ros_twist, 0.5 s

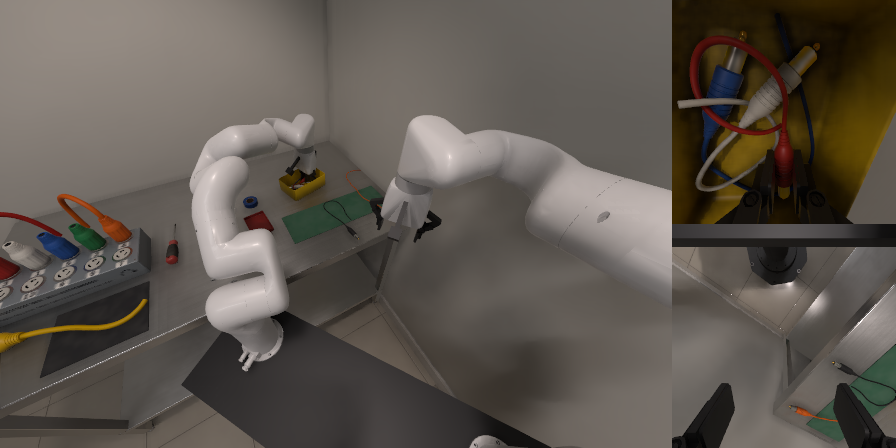R 388 52 208, 0 0 -100, 0 100 0, 89. L 694 537 32, 5 13 -99, 22 97 14, 17. Camera -31 34 652, 61 29 -74, 43 -90 0

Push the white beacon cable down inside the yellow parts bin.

right_twist: {linear: {x: 0.000, y: 0.000, z: 0.000}, angular: {x: 0.00, y: 0.00, z: 0.00}}
right_gripper: {position: 0.089}
left_twist: {linear: {x: 0.001, y: 0.000, z: 0.000}, angular: {x: 0.00, y: 0.00, z: 0.00}}
left_gripper: {position: 0.027}
